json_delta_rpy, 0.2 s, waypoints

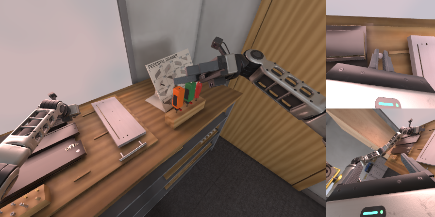R 429 -93 380, -15 98 -8, 77 7 -64, 110. L 666 436 56, 61 22 -76, 33 -94 0, 12. Base. Camera 124 -8 540, 75 -8 -66, -10 -99 0

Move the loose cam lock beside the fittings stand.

{"right": {"position": {"x": -0.2, "y": 0.1, "z": 0.1}}, "left": {"position": {"x": -19.6, "y": -5.1, "z": 26.0}, "rotation": {"roll": -0.1, "pitch": 0.1, "yaw": 0.0}, "grip": 0.00}, "base": {"forward": 0.0, "left": 0.1, "turn_left": 0.0}}
